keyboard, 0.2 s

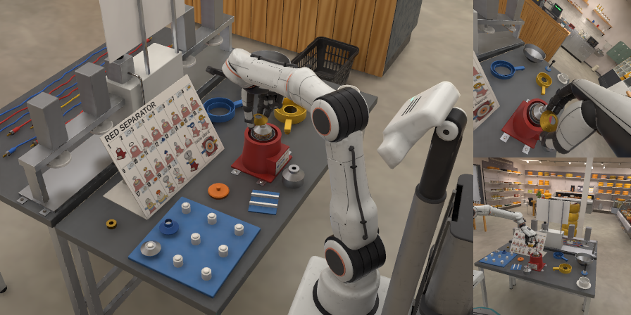R 66 1088 1474, 0 100 -1, 54 1 84, 53, tips 22 28 177, 34 102 178, 9 103 178, -15 60 82, -31 59 74. Base. Camera 2086, 0 65 76, 100 0 0

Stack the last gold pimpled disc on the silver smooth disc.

> d11 f5 w33 e2 x15
